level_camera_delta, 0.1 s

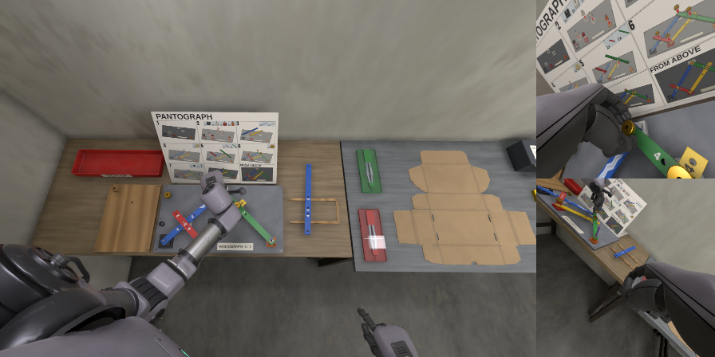R 273 773 -137, 0 100 0, -18 0 98, 0, tips 33 78 95, 26 110 121, 5 40 64, -11 37 59, -27 36 54. L -176 891 321, -1 100 -2, 35 -1 -94, 29, tips 15 -25 124, 22 -69 125, 5 -69 125, -11 -40 66, -27 -38 60. Base. Head 35 68. Camera 939, 0 93 38, 100 0 0

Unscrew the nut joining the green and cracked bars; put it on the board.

R500500500500500500500t500500499i500500500m500500501r500500500l500500500 L499500500500558499501t500500500i500500500m500500500r500499499l500500499
